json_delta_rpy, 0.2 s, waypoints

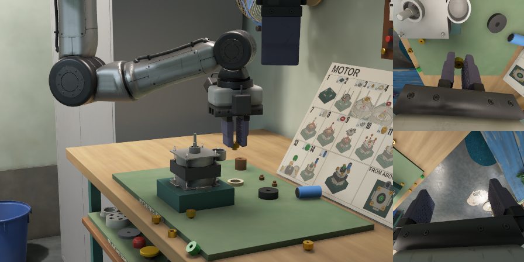R 420 -300 361, 0 0 -100, 0 -100 0, 94. L 353 166 149, 1 0 -100, 93 36 0, 16. Base. Camera 400 -1014 418, -10 97 -21, 99 10 0

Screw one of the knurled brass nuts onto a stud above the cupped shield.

{"right": {"position": {"x": -0.2, "y": 0.0, "z": 0.1}}, "left": {"position": {"x": -29.6, "y": 15.0, "z": 8.0}, "rotation": {"roll": 0.0, "pitch": 0.5, "yaw": 22.0}, "grip": 0.10}}
